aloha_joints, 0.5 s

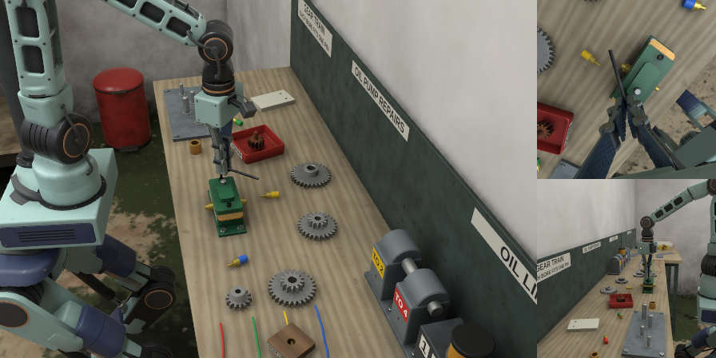R joints -57 -2 -60 123 -2 58 30, 371 -28 98, 0 0 -100, -53 -85 0, 4. Torso joints 251. Base. Camera 387 -1051 814, 6 80 -60, 100 -8 0
[-0.991, -0.037, -1.053, 2.155, -0.040, 1.004, 0.522, 0.03, 0.251, 0.000, 0.000, 0.000]

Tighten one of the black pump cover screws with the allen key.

[-0.968, -0.044, -1.031, 2.156, -0.047, 1.007, 0.746, 0.00, 0.251, 0.000, 0.000, 0.000]
